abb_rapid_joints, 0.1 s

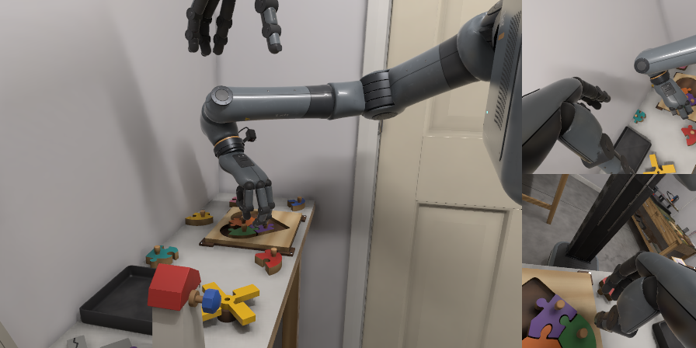R joints 51 44 -51 80 101 -104 -111, 517 -181 71, -1 3 -100, -90 44 2, 29, tips 17 24 124, 26 70 125, 6 69 125, -13 40 66. L joints 103 63 -66 114 -94 81 -118, 450 -3 403, 0 0 -100, -96 26 0, 96, tips 17 13 122, 29 -106 123, 6 -107 125, -18 -107 121. Torso joints 681. Base. Camera 181 509 376, 41 -87 -27, -91 -42 1
T_ROB_R: MoveAbsJ [51.0,43.5,-50.5,79.8,101.5,-104.0,-111.2], vmax, fine, tool0;
T_ROB_R: g_MoveTo 28.7;
T_ROB_R: Set_thumb [17.0,24.3,123.8];
T_ROB_R: Set_index [25.6,69.5,125.1];
T_ROB_R: Set_middle [5.6,69.3,124.9];
T_ROB_R: Set_ring [-13.1,40.0,65.7];
T_ROB_L: MoveAbsJ [103.2,63.3,-66.2,114.3,-94.2,80.7,-118.1], vmax, fine, tool0;
T_ROB_L: g_MoveTo 96.0;
T_ROB_L: Set_thumb [16.8,12.7,121.9];
T_ROB_L: Set_index [29.1,-106.0,123.5];
T_ROB_L: Set_middle [5.6,-106.9,124.6];
T_ROB_L: Set_ring [-18.0,-107.0,121.0];
Set_torso [681.3];
Set_base [0.0,0.0,0.0];

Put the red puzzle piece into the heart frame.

T_ROB_R: MoveAbsJ [47.9,45.2,-51.4,91.4,100.6,-103.0,-106.6], vmax, fine, tool0;
T_ROB_R: Set_thumb [17.1,24.1,123.9];
T_ROB_R: Set_index [25.4,69.7,125.1];
T_ROB_R: Set_middle [5.6,70.1,125.0];
T_ROB_R: Set_ring [-13.3,40.1,66.1];
T_ROB_L: MoveAbsJ [103.1,63.3,-66.2,114.4,-94.3,80.6,-118.1], vmax, fine, tool0;
